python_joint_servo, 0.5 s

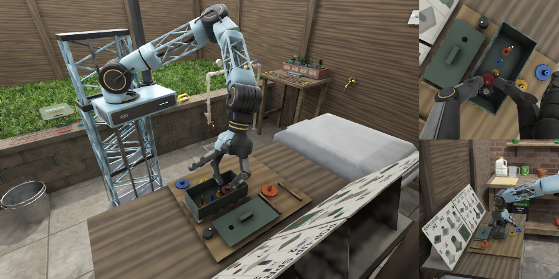R joints -58 65 -70 106 54 51 132, 710 38 942, 6 -32 -94, -96 -28 3, 22, tips 0 -24 176, 30 125 157, 0 21 178, -30 124 157. Torso joints 546. Camera 1068 -360 1434, -63 57 -52, 69 73 -3
arm.servo_j([-1.010, 1.139, -1.223, 1.856, 0.946, 0.898, 2.304])
arm.gripper.move(0.022)
arm.move_thumb(0.000, -0.024, 0.176)
arm.move_index(0.030, 0.125, 0.157)
arm.move_middle(0.000, 0.021, 0.178)
arm.move_ring(-0.030, 0.124, 0.157)
torso.move(0.546)

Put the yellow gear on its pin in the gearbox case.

arm.servo_j([-1.139, 0.946, -1.213, 2.146, 1.029, 0.592, 1.870])
arm.gripper.move(0.028)
arm.move_thumb(0.000, -0.027, 0.176)
arm.move_middle(0.000, 0.024, 0.178)
arm.move_ring(-0.030, 0.125, 0.157)
